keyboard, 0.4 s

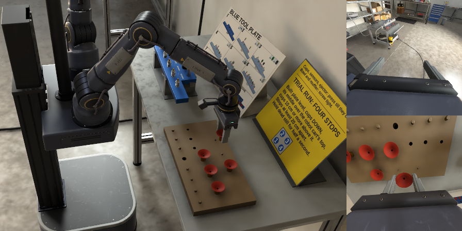R 229 1021 1080, 0 100 0, -25 0 97, 43. L -633 804 1794, -75 41 -52, -57 0 82, 110. Base. Camera 1102, 4 66 75, 100 -6 0

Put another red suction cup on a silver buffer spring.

R> a34 r25 w84 x13
